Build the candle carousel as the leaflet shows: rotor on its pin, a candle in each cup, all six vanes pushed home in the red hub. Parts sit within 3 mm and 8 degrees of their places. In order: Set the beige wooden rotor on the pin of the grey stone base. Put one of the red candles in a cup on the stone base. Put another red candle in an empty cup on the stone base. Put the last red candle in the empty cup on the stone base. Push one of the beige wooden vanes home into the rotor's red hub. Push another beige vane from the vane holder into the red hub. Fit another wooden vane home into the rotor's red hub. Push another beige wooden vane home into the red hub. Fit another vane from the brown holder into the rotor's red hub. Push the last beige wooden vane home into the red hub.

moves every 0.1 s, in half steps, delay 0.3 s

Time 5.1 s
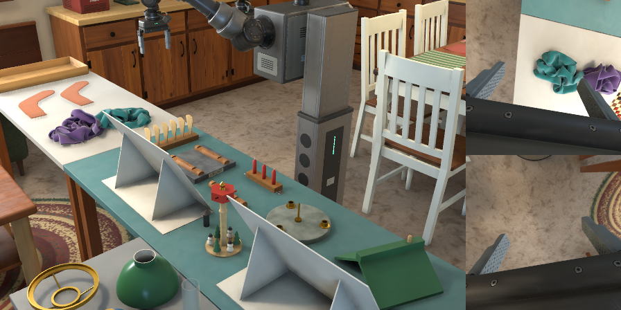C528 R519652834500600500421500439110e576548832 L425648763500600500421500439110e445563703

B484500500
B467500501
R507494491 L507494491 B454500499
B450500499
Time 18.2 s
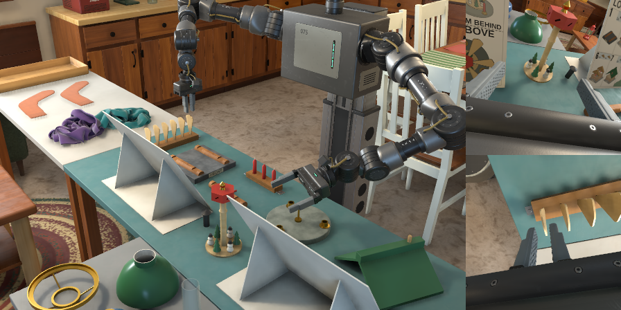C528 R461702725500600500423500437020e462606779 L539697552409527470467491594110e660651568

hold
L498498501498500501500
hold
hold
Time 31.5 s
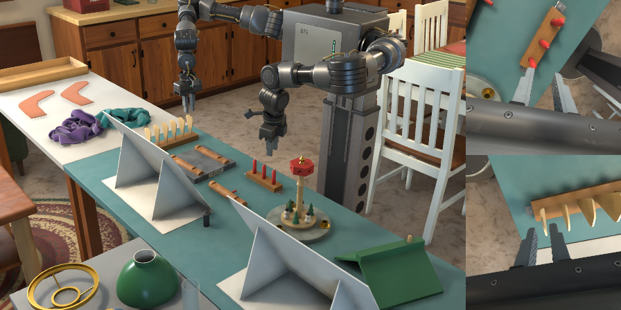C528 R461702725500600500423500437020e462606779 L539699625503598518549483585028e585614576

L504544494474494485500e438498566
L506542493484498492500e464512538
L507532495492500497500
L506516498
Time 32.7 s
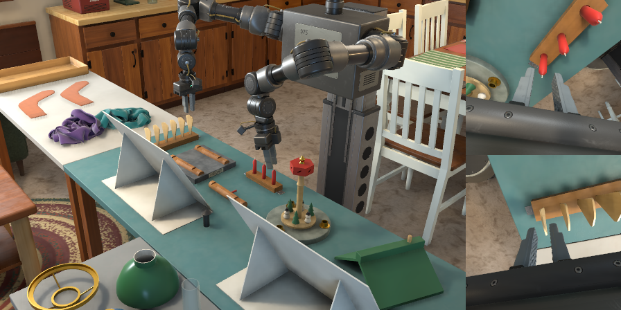C528 R461702725500600500423500437020e462606779 L540712623518598491543500590028e564609596

L507534497
L506520498
L502508499
hold
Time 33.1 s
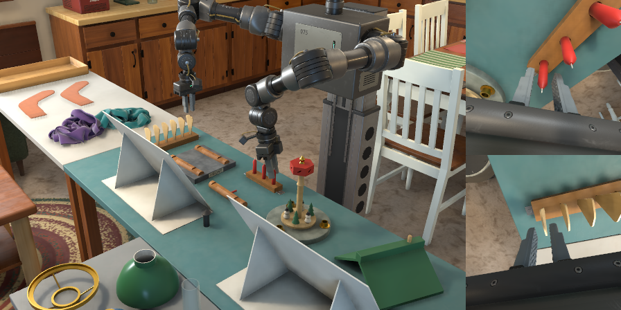C528 R461702725500600500423500437020e462606779 L541721622519598491543500590028e563616595

L500498500500500500472
hold
hold
L500500500
hold
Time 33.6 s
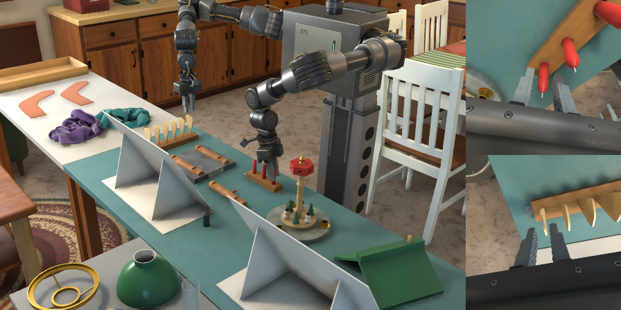C528 R461702725500600500423500437020e462606779 L542723622519598491543500590028e563618595

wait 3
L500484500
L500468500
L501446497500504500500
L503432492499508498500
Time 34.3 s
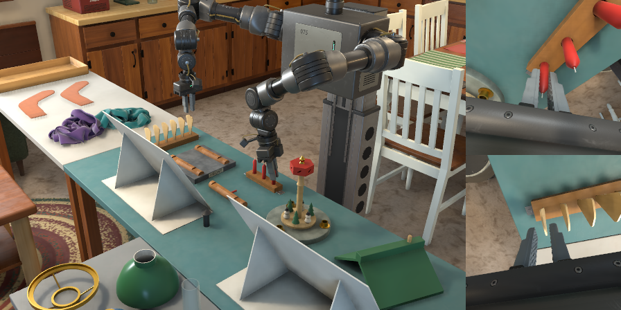C528 R461702725500600500423500437020e462606779 L541723622519598491543500590013e563618595

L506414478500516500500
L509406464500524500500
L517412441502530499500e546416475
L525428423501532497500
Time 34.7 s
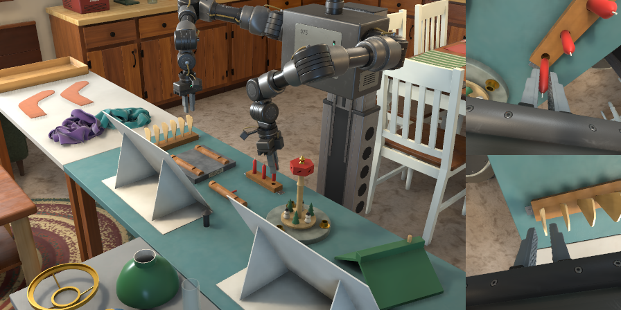C528 R461702725500600500423500437020e462606779 L542714622518598490546500589014e565611594

L531460405499532498500
L534492398500532500500
L533528400500532500500
L528554411500532500500
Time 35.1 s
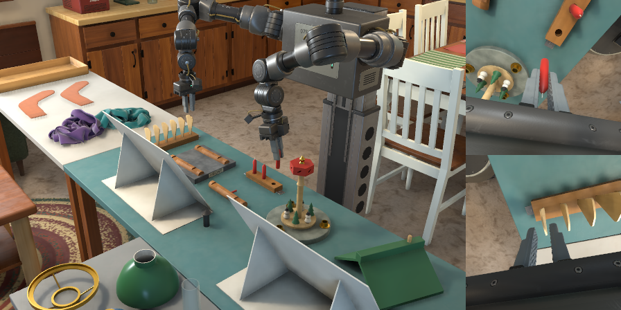C528 R461701725500600500423500437020e462606779 L544697612516598488561500579013e573596589

L522572433500528500500
L516574455498520501500
L510562477498512501500e508558482
L505544491e504552488
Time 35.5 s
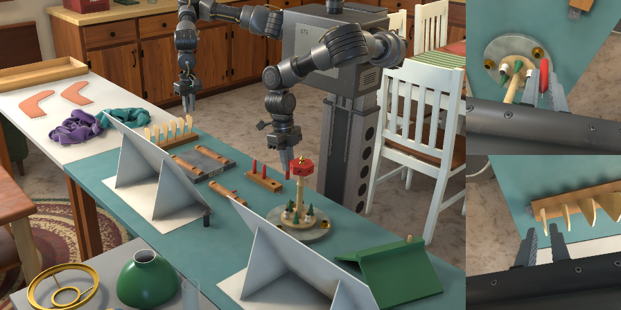C528 R461701725500600500423500437020e462606779 L550700593514598485577500564013e584596580

L502524499
hold
L500500500
hold
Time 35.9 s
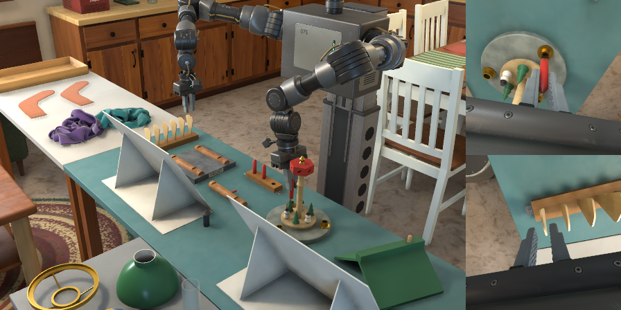C528 R461702725500600500423500437020e462606779 L553712587512598483583500556013e586607576

hold
L500508500
L500516500
L501522502
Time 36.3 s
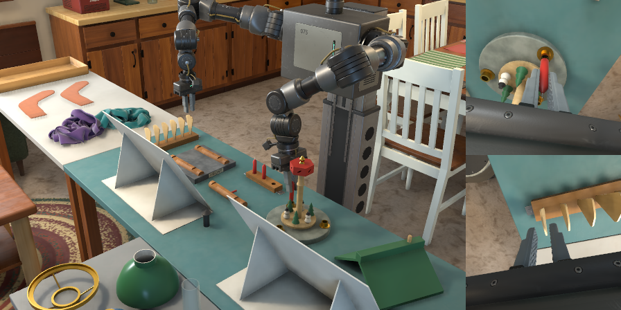C528 R461701725500600500423500437020e462606779 L553714587512598483583500557013e586608576

L501522502
L501522502
L500518500
L500510500
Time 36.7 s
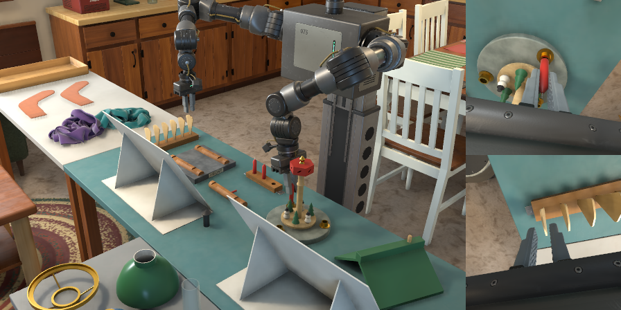C528 R461701725500600500423500437020e462606779 L553716587512598483582500557013e586610576

hold
hold
L502502499500500500515
hold
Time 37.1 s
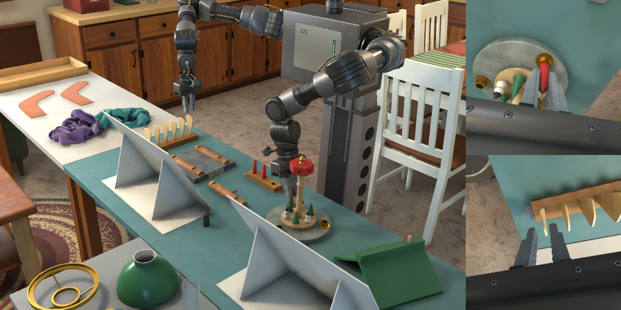C528 R461701725500600500423500437020e462606779 L553719587512598483583500557013e585613576

hold
hold
L499490503
L496472506
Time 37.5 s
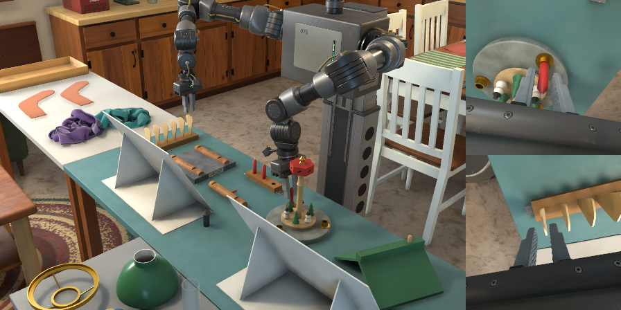C528 R461702725500600500423500437020e462606779 L553720587512598482583500556028e585613576

L491448515501498502500
L485424526503494501500
L477416548504486505500
L466424576507474506500
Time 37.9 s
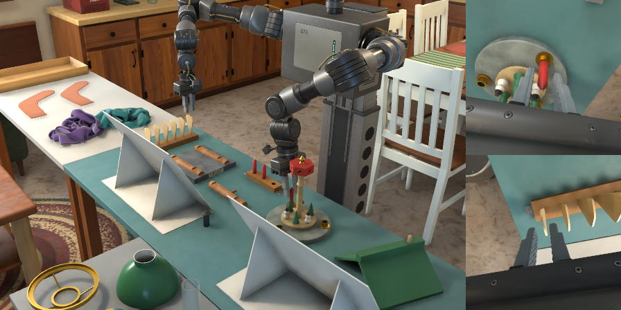C528 R461701725500600500423500437020e462606779 L552716587512598482582500557028e585611576

L459446601508466510500
L454468614511462511500e458488534
L454490616511462511500e452502537
L453508617511462511500
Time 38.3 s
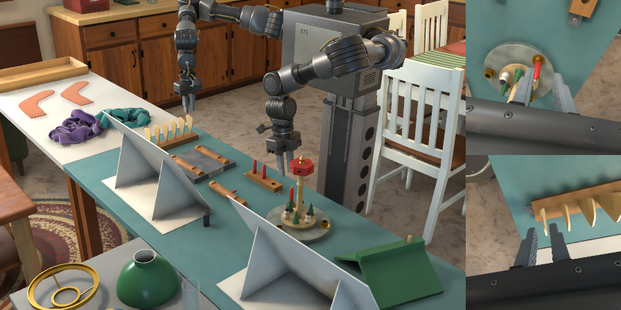C528 R461701725500600500423500437020e462606779 L547702598510599487575501566028e584602578

L455528607511464511500
L458544593509466511500
L469552567508474510500
L483548537
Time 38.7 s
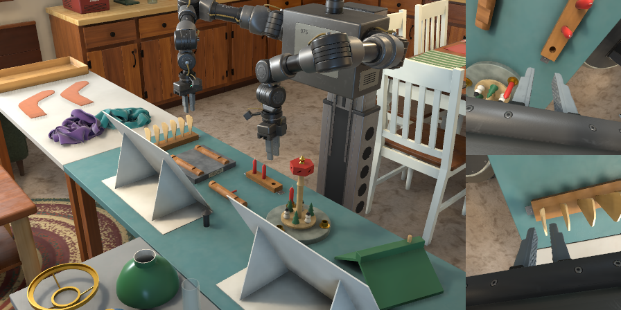C528 R461701725500600500423500437020e462605779 L538700621505600495556501583028e575602586

L495534513
L499518503501498502500
hold
L502500499500500500500
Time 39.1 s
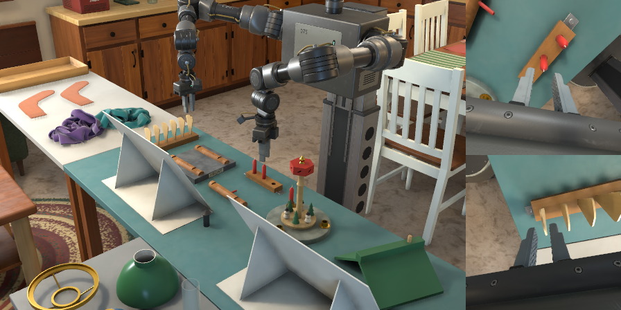C528 R461702725500600500423500437020e462606779 L533709632500600500543500590028e568611591

hold
L502502499
L500514500
L500528500
L500542500
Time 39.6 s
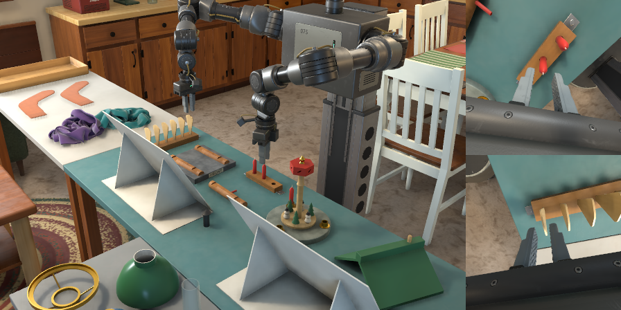C528 R461702725500600500423500437020e462606779 L533711632500600500543500590028e567613591

L500550500
L502546499
L502536499
L500518500
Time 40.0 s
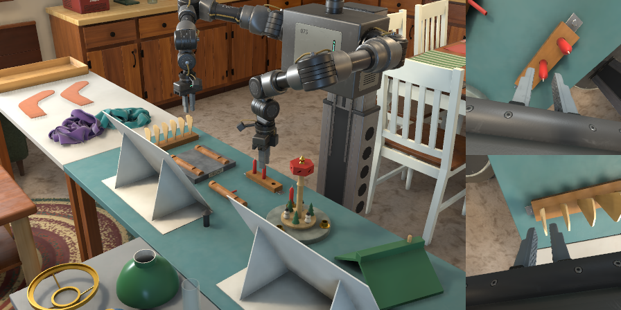C528 R461701725500600500423500437020e462606779 L533717632500600500543500590028e567617591

L500506500
hold
L500500500500500500472
L500500500
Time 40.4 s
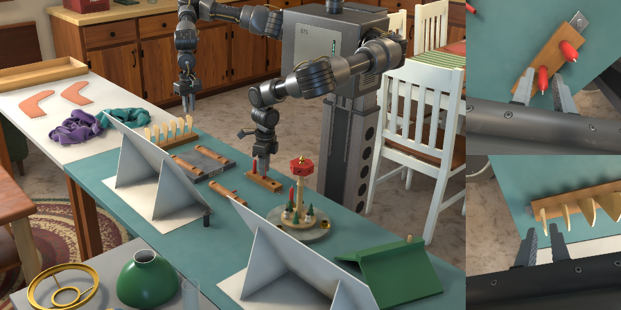C528 R461701725500600500423500437020e462606779 L533723632500600500543500590028e566623592

hold
hold
hold
hold
hold
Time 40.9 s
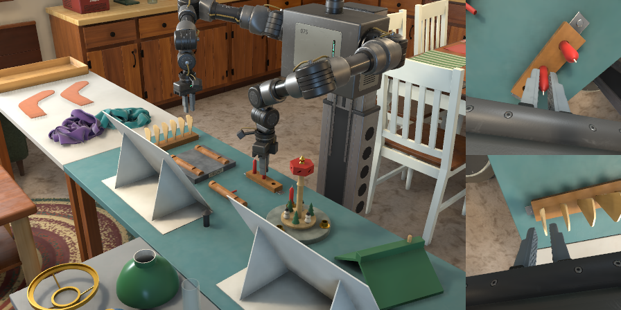C528 R461702725500600500423500437020e462606779 L533723632500600500543500590013e566623592

hold
L500482500
L499464498
L499440492500496500500e509448490
L501426482500490500500
L501412465500482500500
L503404449500474500500
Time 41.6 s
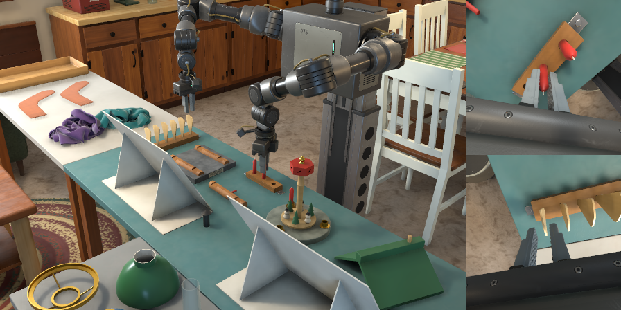C528 R461702725500600500423500437020e462606779 L533720632500600500543500590013e566620591

L503402432500470500500
L502408421499470498500
L501420411499468498500e554430474
L501432402500468500500e553432481
